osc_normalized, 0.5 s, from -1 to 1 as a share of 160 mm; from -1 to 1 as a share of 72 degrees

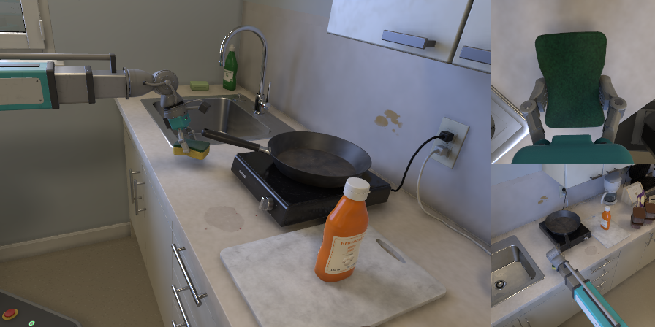R 474 -519 968, 4 -42 -91, -100 -9 0, 50. Camera -381 -942 1408, 86 25 -45, 32 -94 9

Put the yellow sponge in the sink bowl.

[0.715, 0.127, -0.021, 0.030, 0.007, 0.125, -0.39]
